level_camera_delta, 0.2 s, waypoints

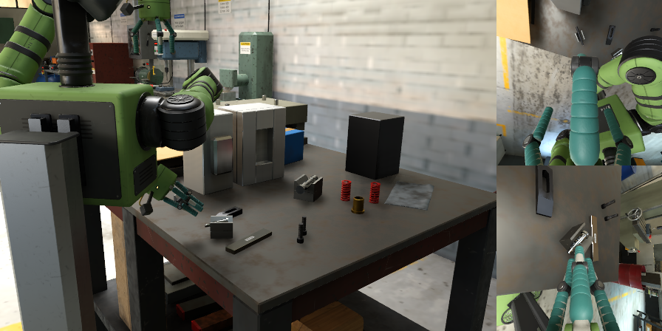R -133 426 1074, 79 61 4, 61 -79 3, 18. L -255 35 1246, 0 100 0, 99 0 -14, 102. Camera 1515, 0 28 96, 100 -1 0

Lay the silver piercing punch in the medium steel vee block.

R500498501499500500500 L500500501
